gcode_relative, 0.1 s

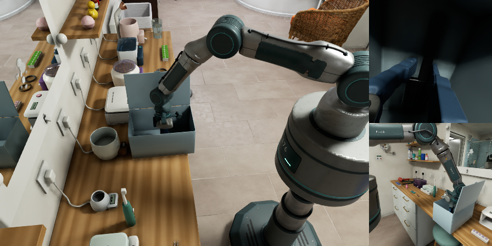R 609 -244 18, 0 17 -99, -1 99 17, 31. Camera 605 576 935, -8 -71 -70, -99 10 0

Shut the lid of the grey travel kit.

G91 G1 X0.0 Y0.0 Z0.0 A0.0 B0.0 C0.0 S31.0
